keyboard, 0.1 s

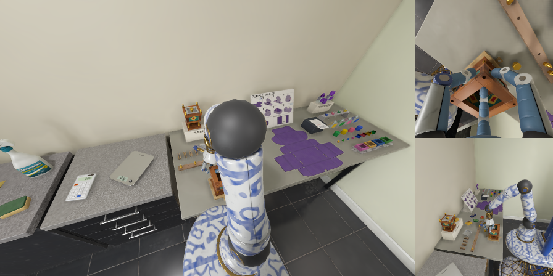R 24 622 402, 0 100 -4, 83 2 55, 34, tips 0 -25 147, 21 13 146, -23 13 147. Base. Camera 759, 0 70 71, 100 0 0

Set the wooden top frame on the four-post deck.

> r9 z7 index 0 0 1
